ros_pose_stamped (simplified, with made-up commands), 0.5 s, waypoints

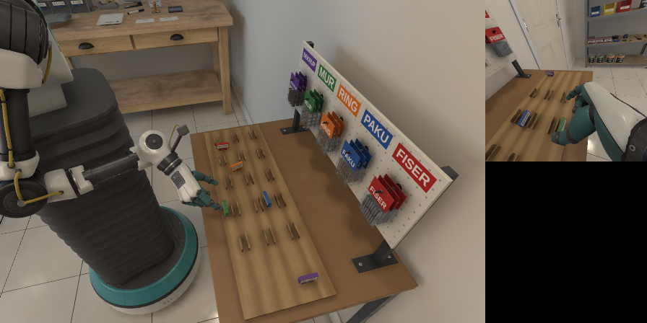R 275 -413 113, 66 -25 -70, -35 -94 0, 53, tips 15 0 124, 15 93 126, 6 44 74, -10 40 66, -22 39 60. Base. Camera 89 -840 716, 38 59 -71, 84 -55 -1
pose: {position: {x: 0.2754, y: -0.4128, z: 0.1133}, orientation: {x: 0.908, y: -0.167, z: 0.378, w: 0.068}}
gripper: {position: 0.0529}
thumb: {thumb_x: 0.0147, thumb_y: 0.0005, thumb_z: 0.1244}
index: {index_x: 0.0153, index_y: 0.0930, index_z: 0.1255}
middle: {middle_x: 0.0063, middle_y: 0.0437, middle_z: 0.0739}
ring: {ring_x: -0.0097, ring_y: 0.0398, ring_z: 0.0659}
little: {little_x: -0.0217, little_y: 0.0387, little_z: 0.0597}
base: {forward: 0.0000, left: 0.0000, turn_left: 0.000}

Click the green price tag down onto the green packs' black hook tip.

pose: {position: {x: 0.2617, y: -0.4031, z: 0.1057}, orientation: {x: 0.907, y: -0.169, z: 0.379, w: 0.069}}
gripper: {position: 0.0523}
thumb: {thumb_x: 0.0148, thumb_y: 0.0007, thumb_z: 0.1244}
index: {index_x: 0.0152, index_y: 0.0934, index_z: 0.1256}
middle: {middle_x: 0.0063, middle_y: 0.0437, middle_z: 0.0740}
little: {little_x: -0.0216, little_y: 0.0387, little_z: 0.0597}
base: {forward: -0.0001, left: 0.0001, turn_left: 0.000}
